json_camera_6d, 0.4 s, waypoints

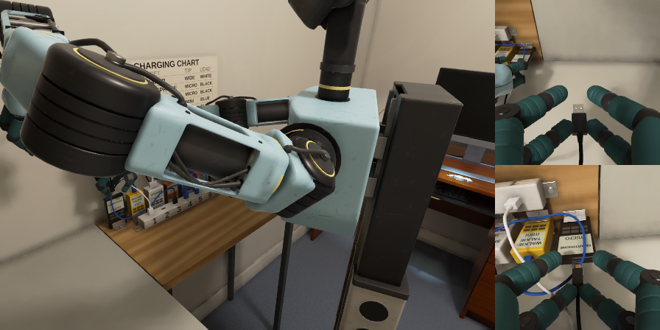R -376 59 856, -32 71 62, -72 24 -65, 27, tips 19 -22 131, 19 22 131, -19 9 131, -19 -8 131. L -402 -47 586, -34 71 62, -66 29 -70, 17, tips 19 16 131, 19 -17 131, -19 -11 130, -19 16 131. Base. Camera 579, 5 -91 -42
{"right": {"position": [-0.376, 0.059, 0.856], "rotation": [0.613, 0.656, -0.440, -0.723, 0.243, -0.646], "gripper": 0.027, "thumb": [0.019, -0.022, 0.131], "index": [0.019, 0.022, 0.131], "middle": [-0.019, 0.009, 0.131], "ring": [-0.019, -0.008, 0.131]}, "left": {"position": [-0.402, -0.047, 0.586], "rotation": [0.668, 0.646, -0.368, -0.660, 0.286, -0.695], "gripper": 0.017, "thumb": [0.019, 0.016, 0.131], "index": [0.019, -0.017, 0.131], "middle": [-0.019, -0.011, 0.130], "ring": [-0.019, 0.016, 0.131]}, "base": [0.000, 0.000, 0.000]}

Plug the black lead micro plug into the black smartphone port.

{"right": {"position": [-0.375, 0.059, 0.857], "rotation": [0.614, 0.656, -0.440, -0.723, 0.243, -0.646], "gripper": 0.027, "thumb": [0.019, -0.022, 0.131], "index": [0.019, 0.022, 0.131], "middle": [-0.019, -0.007, 0.123], "ring": [-0.019, 0.008, 0.123]}, "left": {"position": [-0.402, -0.048, 0.587], "rotation": [0.668, 0.647, -0.368, -0.660, 0.285, -0.695], "gripper": 0.017, "thumb": [0.019, 0.016, 0.131], "index": [0.019, -0.017, 0.132], "middle": [-0.016, -0.001, 0.126], "ring": [-0.024, 0.007, 0.128]}, "base": [0.000, 0.000, 0.000]}
